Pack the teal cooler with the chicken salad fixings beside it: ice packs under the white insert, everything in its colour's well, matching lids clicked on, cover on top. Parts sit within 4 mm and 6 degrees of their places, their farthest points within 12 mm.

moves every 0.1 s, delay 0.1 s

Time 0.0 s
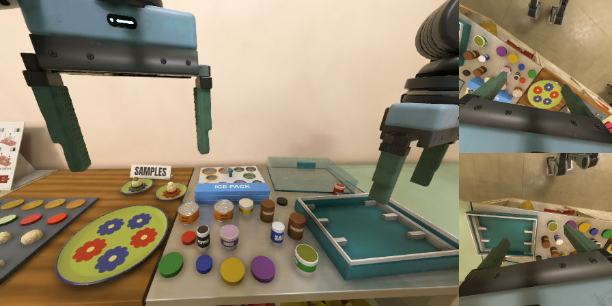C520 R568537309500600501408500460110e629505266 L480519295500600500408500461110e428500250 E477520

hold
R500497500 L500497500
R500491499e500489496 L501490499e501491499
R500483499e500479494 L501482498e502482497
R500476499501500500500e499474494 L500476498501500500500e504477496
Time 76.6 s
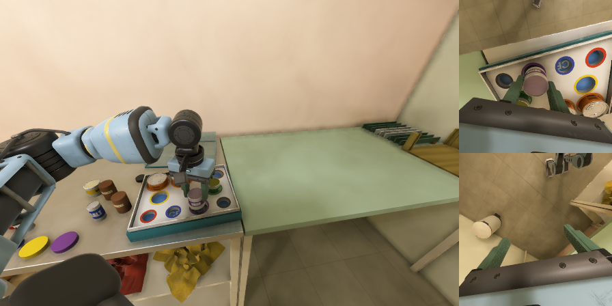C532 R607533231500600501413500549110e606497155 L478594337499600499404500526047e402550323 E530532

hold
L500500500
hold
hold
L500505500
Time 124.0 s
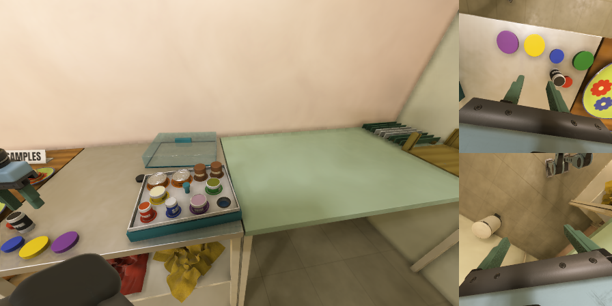C532 R607532231500600501413500549110e606497155 L364591326501600500400501492046e356547250 E530532

L475509500e500501497
L488506500e500501499
Le500500499
L500500500
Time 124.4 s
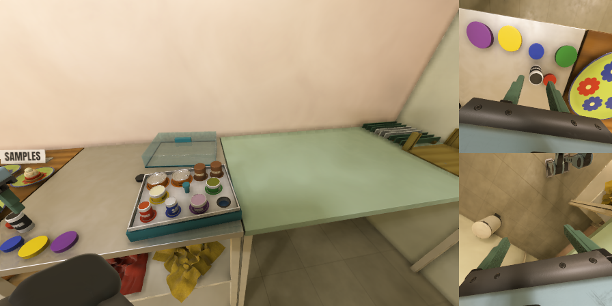C532 R607532231500600501413500549110e606497155 L352595325500600500400500493046e356547248 E530532

hold
hold
hold
L500510500
L500520500
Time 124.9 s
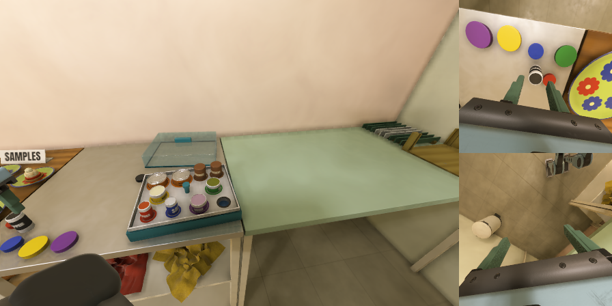C532 R607532231500600501413500549110e606497155 L352595325500600500400500492046e356547248 E530532

L500520500
L500515500
L500509500
hold
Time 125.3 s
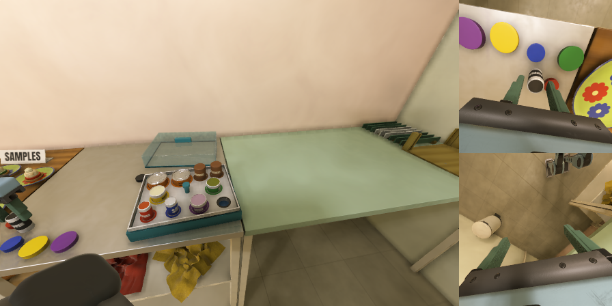C532 R607532231500600501413500549110e606497155 L351603325500600500400500492046e356547248 E530532

hold
hold
L500500500500500500482
hold
hold
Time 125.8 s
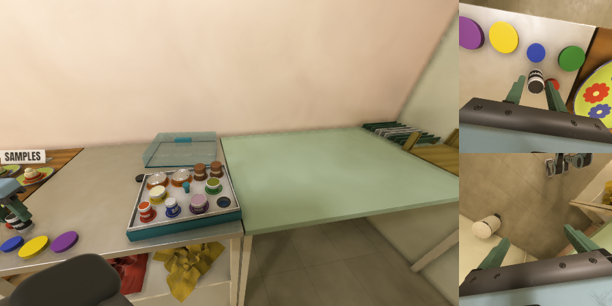C532 R607532231500600501413500549110e606497155 L351603325500600500400500492035e356548248 E530532

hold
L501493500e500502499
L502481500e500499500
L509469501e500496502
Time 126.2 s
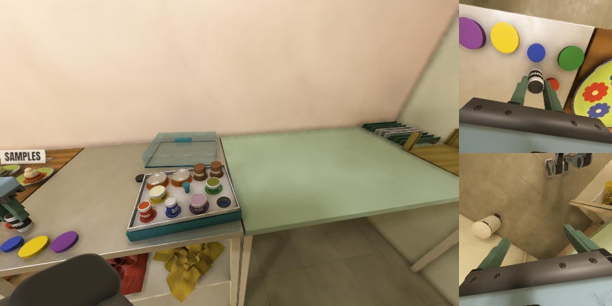C532 R607532231500600501413500549110e606497155 L352601325500600500400500492031e356548248 E530532

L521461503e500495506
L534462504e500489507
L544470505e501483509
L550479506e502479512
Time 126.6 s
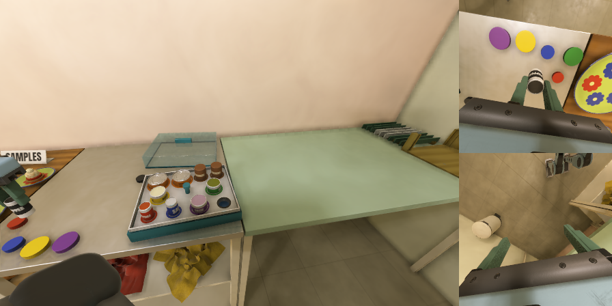C532 R607533231500600501413500549110e607498155 L366585327500600500400500492031e356544251 E530532

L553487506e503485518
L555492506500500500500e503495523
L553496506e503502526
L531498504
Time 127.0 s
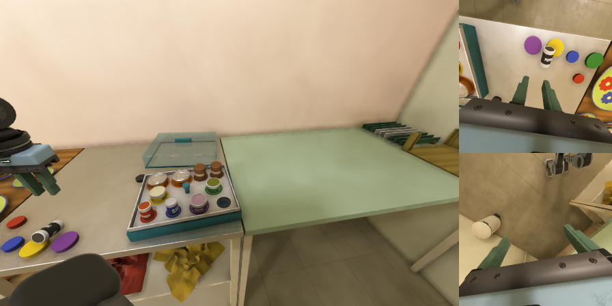C532 R607533231500600501413500549110e606498155 L389581330499600500400499492028e357540260 E530532

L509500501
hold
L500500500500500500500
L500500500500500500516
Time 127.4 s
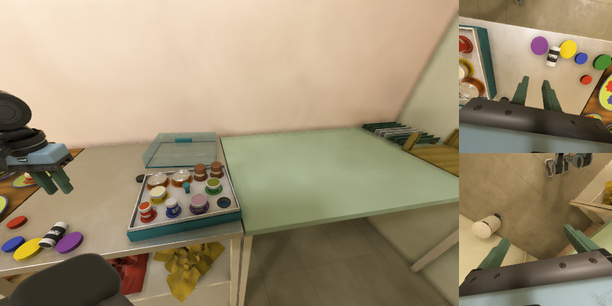C532 R607533231500600501413500549110e607498155 L391581330500600500400500492028e357540262 E530532

L495507497503500500500
L489515494507500500500
L484522491512500501500
L481528490516500501500
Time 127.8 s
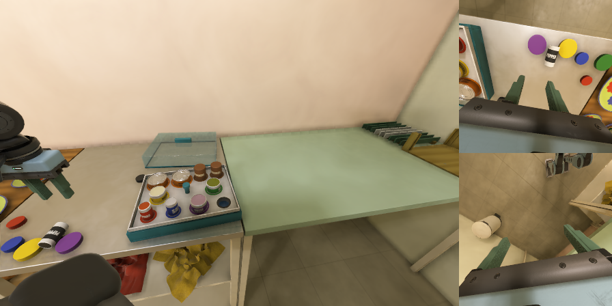C532 R607533231500600501413500549110e607498155 L388585328499600507400500492044e357540257 E530532

L481532490518500501500e501510448
L483532492517500501500e503514452
L489528494512500501500e504511468
L494523496506500500500e503507484
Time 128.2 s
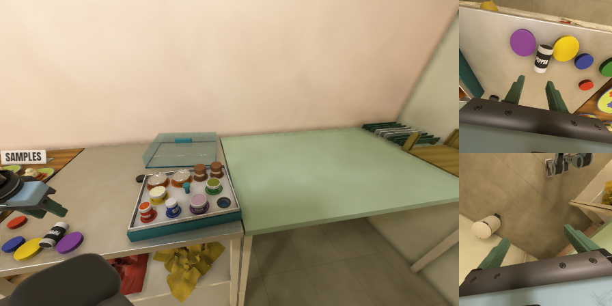C532 R607533231500600501413500549110e607498155 L381599324497595531400500492044e357543236 E530532

L498513498
L499505499
hold
hold
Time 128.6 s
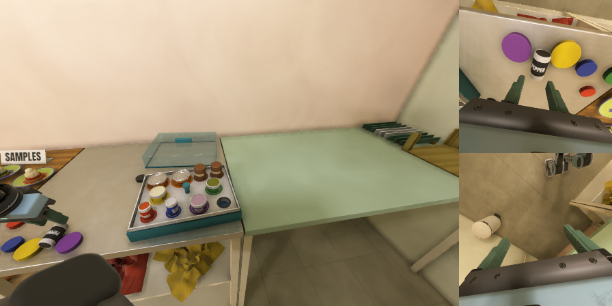C532 R607533231500600501413500549110e607498155 L380603323497594534400500492044e358545231 E530532

hold
L499510501
L499520501
L499522501
L500517500e499504501
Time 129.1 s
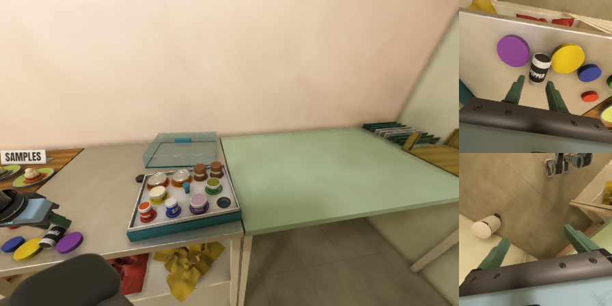C532 R607533231500600501413500549110e607498155 L379609324497594534400500492044e357545232 E530532

L500509500e500506502
L500503500e500503500
hold
hold
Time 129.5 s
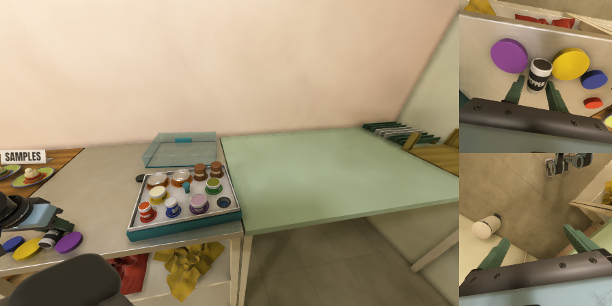C532 R607533231500600501413500549110e607498155 L379612324497594534400500492044e357547233 E530532

L500500500500500500484
hold
hold
hold
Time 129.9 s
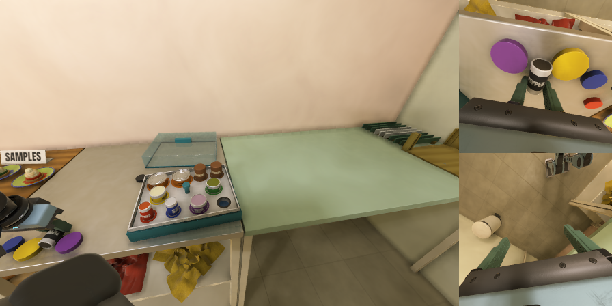C532 R607533231500600501413500549110e606498155 L379612324497594534400500492031e357547232 E530532

L500498501
L500491505500500500496
L499485512
L498488527
L497495540e496503540
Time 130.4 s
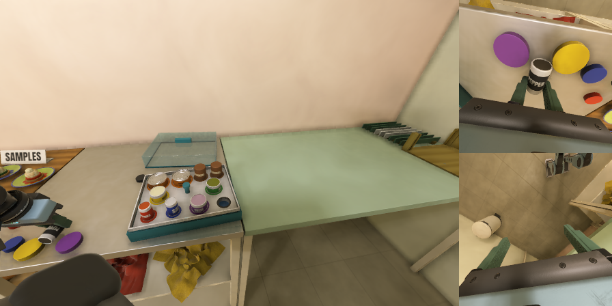C532 R607533231500600501413500549110e607498155 L379609326497594534400500492031e357546235 E530532

L497504541e497506539
L497510532
L498511517
L499509506
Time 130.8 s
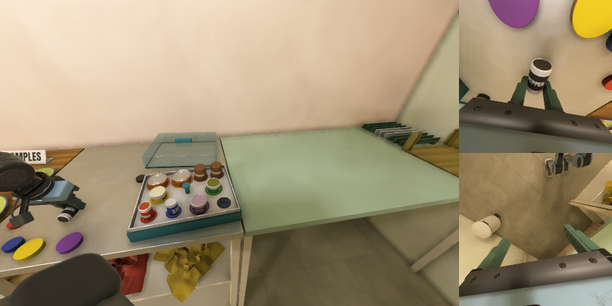C532 R607533231500600501413500549110e607498155 L378610342498594534400500492031e356548250 E530532

L500505501
hold
hold
hold
L500500500500500500513
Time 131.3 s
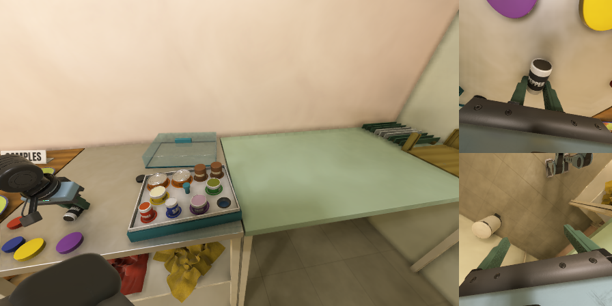C532 R607533231500600501413500549110e607498155 L378613344497594534400500492031e356548252 E530532

hold
hold
hold
L500500498502500500500
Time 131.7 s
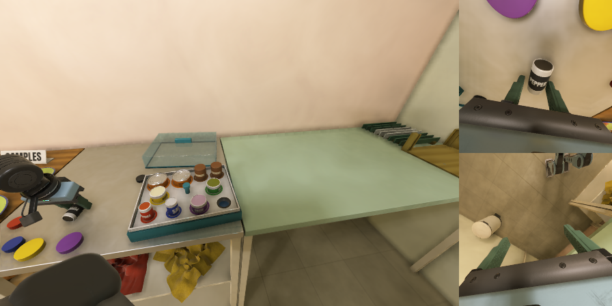C532 R607533231500600501413500549110e607498155 L378613344497594534400500492044e356548252 E530532

L501499495506500501500
L500498492511500501500
L500499490516500501500
L501499490518500501500e503512460
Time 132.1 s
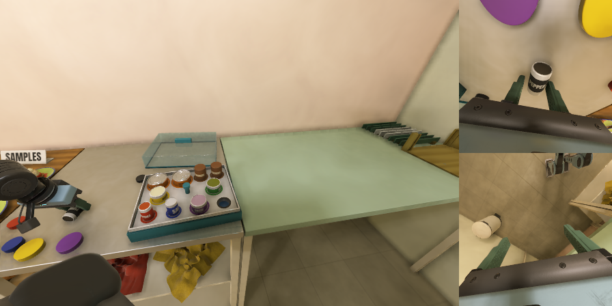C532 R607533231500600501413500549110e607498155 L378612342496591542400500492044e356548246 E530532

L501499491518500501500e505517460
L501500491516500501500
L501500492512500501500
L501501494507500501500
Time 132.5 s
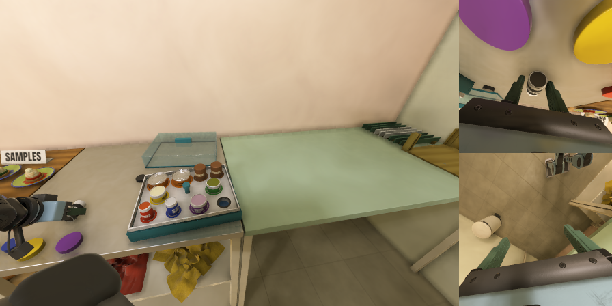C532 R607533231500600501413500549110e607498155 L378612338495577564400500492044e358554230 E530532

L501501498503500500500
L500500500501500500500
hold
hold
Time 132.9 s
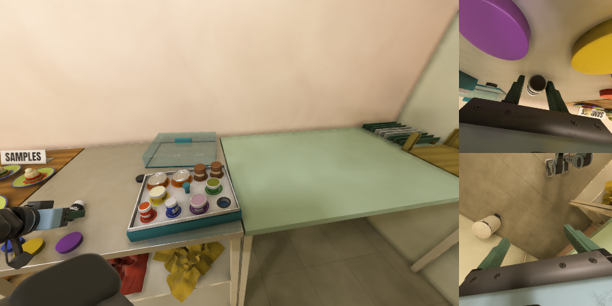C532 R607533231500600501413500549110e607498155 L378612336494572569400500492044e359557226 E530532

L500500500500500500484
hold
hold
hold
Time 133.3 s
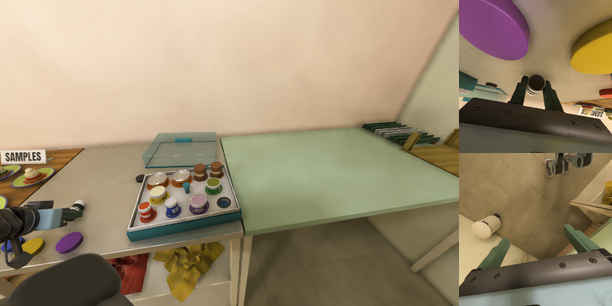C532 R607533231500600501413500549110e607498155 L378612336494572569400500492031e359557226 E530532

L500499500
L501489500500500500496
L502477500499500500500
L510466500496500499500e497480505
L519460501493499499500e496479517
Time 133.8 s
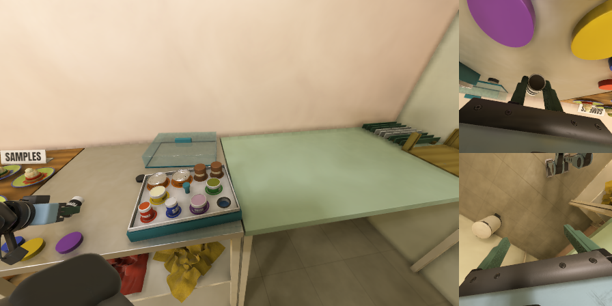C532 R607533231500600501413500549110e607498155 L379605336494573568400500492031e359554226 E530532

L529464502488498498500e493481530
L536472502484498497500e493485544
L541480501483499497500
L543486501483499497500
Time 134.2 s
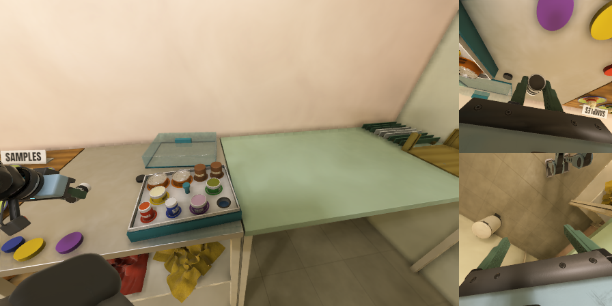C532 R607533231500600501413500549110e607498155 L392591337496585553401502489031e357545238 E530532

L544489502482498497500
L546492502482498496500e507501564
L546494502482498496500e513508565
L546495502482498497500
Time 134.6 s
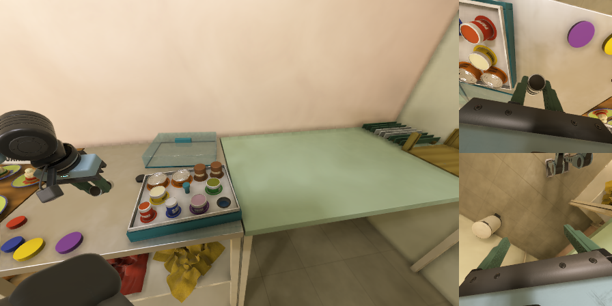C532 R607533231500600501413500549110e606497155 L412586337500596528401504486031e357543263 E530532

L547495502483498497500
L547496501483498497500
L546495501483498496500
L547495501482498496500
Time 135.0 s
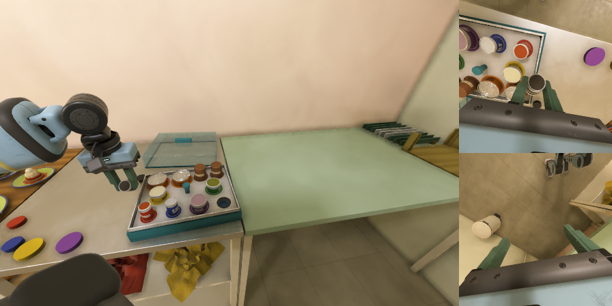C532 R607533231500600501413500549110e606498155 L435584338504600499402504482031e371547296 E530532

L547494501482498497500
L546494502483498497500
L546494502483498496500
L547494501483498496500e540502531
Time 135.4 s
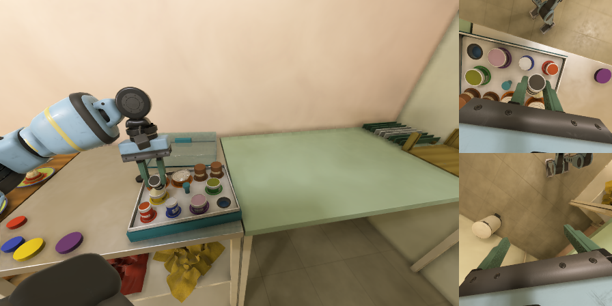C532 R607533231500600501413500549110e606498155 L453582338509597475403503478031e383550310 E530532

L548495501483498496500
L547495502483498496500
L546498502482498497500
L546501502483499497500
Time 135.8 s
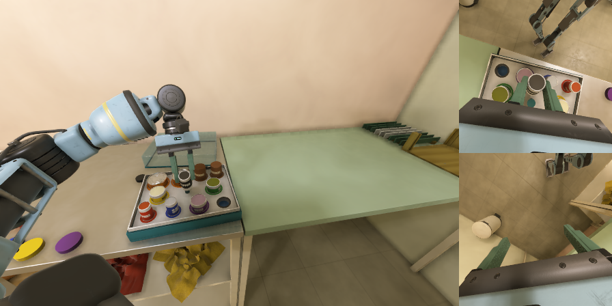C532 R607533231500600501413500549110e606497155 L476579339515584448403502474031e406553325 E530532

L548508502483499496500
L546514502485498497500
L535523502490498498500
L523529502495499498500
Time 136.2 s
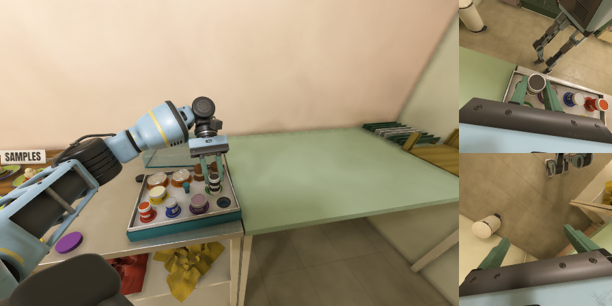C532 R607533231500600501413500549110e606497155 L495585340520570432404499472031e424559330 E530532

L511523501
L503513500500500500500
hold
hold
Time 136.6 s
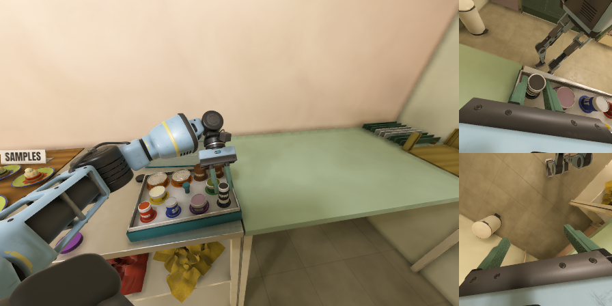C532 R607533231500600501413500549110e606497155 L498592340520569430404500472031e427562330 E530532

hold
L500500501
hold
hold
hold
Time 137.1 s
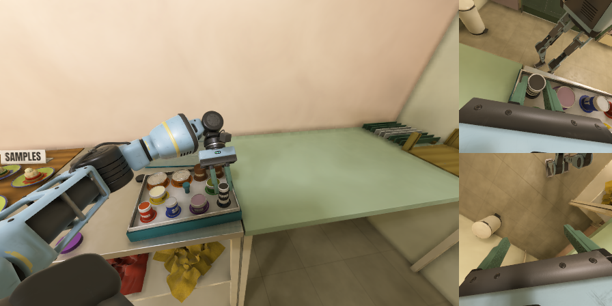C532 R607533231500600501413500549110e606497155 L498592340520569431404500472031e427562330 E530532

L500504500
L500508501
L500510501
L500510500
L500510500
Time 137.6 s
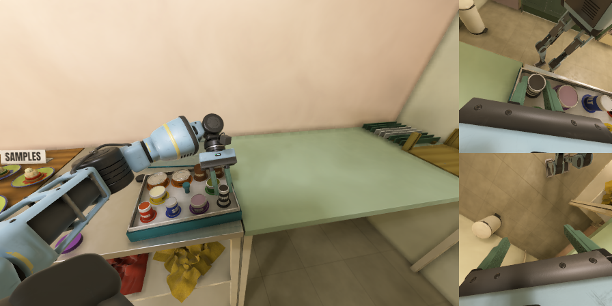C532 R607533231500600501413500549110e606498155 L498595340520569431404500472031e427564330 E530532

L500508500
L500505500
hold
hold
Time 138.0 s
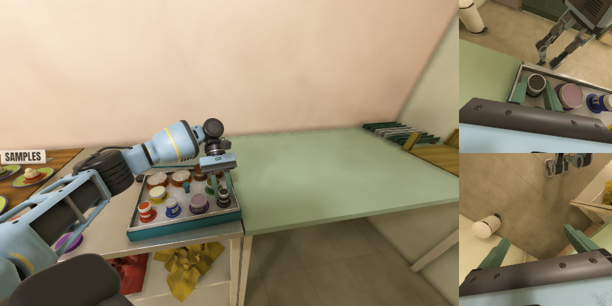C532 R607533231500600501413500549110e606498155 L498598340520569431404500472031e427565329 E530532

L500500500500500500538
hold
hold
L500500500
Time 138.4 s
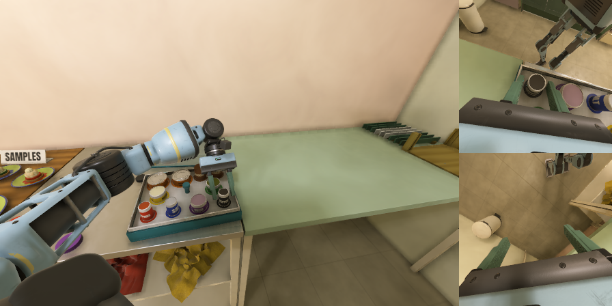C532 R607533231500600501413500549110e606498155 L498598340520569431404500472053e427565329 E530532

hold
hold
L500494500e498494500
L500483500
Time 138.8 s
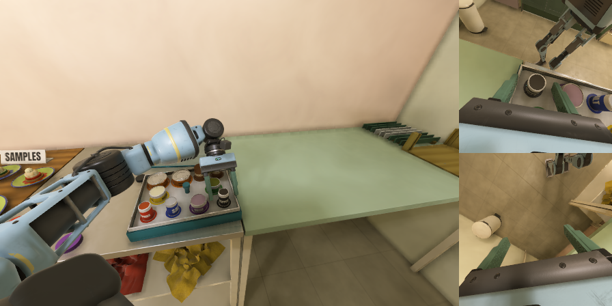C532 R607533231500600501413500549110e606497155 L498597340520569431404500472069e427564329 E530532

L494471499501500500500
L484463495502500500500
L471467492505500501500
L458481489508500503500
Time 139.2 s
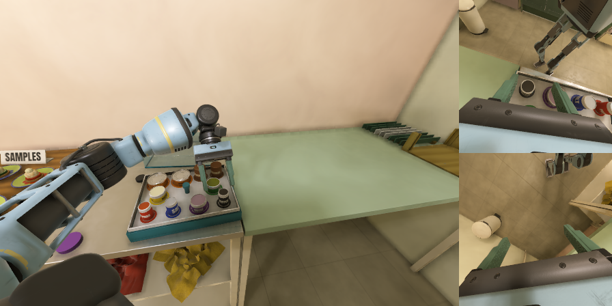C532 R607533231500600501413500549110e606498155 L493585339520571433404501472069e423560329 E530532

L451495487510500503500
L448503487511501503500
L448507487511501504500
L448507487511501504500
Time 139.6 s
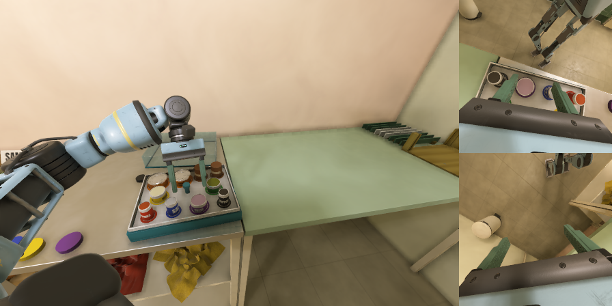C532 R607533231500600501413500549110e607498155 L469584333516583446404500472069e398556320 E530532

L448507487511501503500
L448508487511501503500
L448507488511501503500
L448507488511501504500
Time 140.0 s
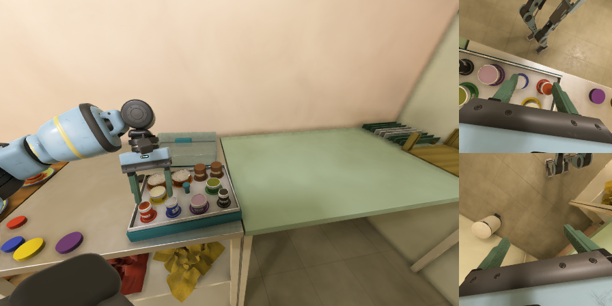C532 R607533231500600501413500549110e607498155 L449587328512591459404501473069e382553309 E530532

L448506487511501504500
L449507487511500503500
L449507488512500503500e471485444
L448508488512501504500e476487442
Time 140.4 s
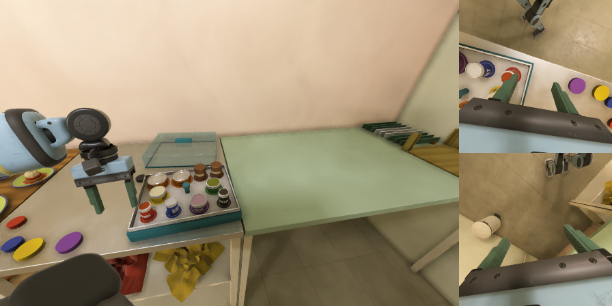C532 R607533231500600501413500549110e607498155 L424590322507597478403501474069e363544282 E530532

L449511488511501504500e481489441
L450514488511501504500e486489440
L453519489510500503500e492493445
L457525490508500502500
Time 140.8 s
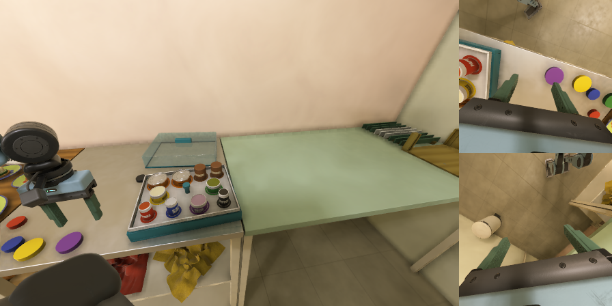C532 R607533231500600501413500549110e607498155 L404595317502600493403500475069e357541262 E530532

L468528491505500502500
L482525495
L493518499501500500500
L498508500
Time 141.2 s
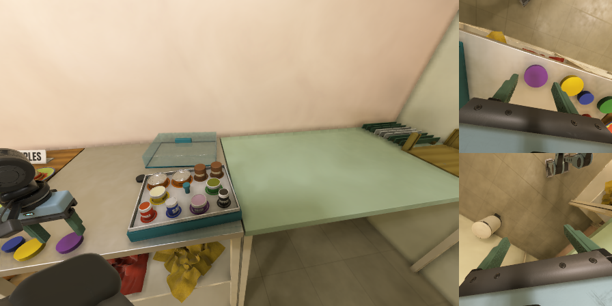C532 R607533231500600501413500549110e607498155 L393606314500600499403500475069e357539248 E530532

hold
hold
hold
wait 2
L501508501
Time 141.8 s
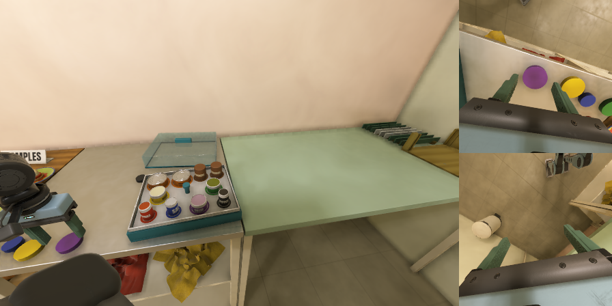C532 R607533231500600501413500549110e607498155 L392608314500600500403500475069e356538247 E530532

L501515501
L501516501
L500512500e500504503
L500507499
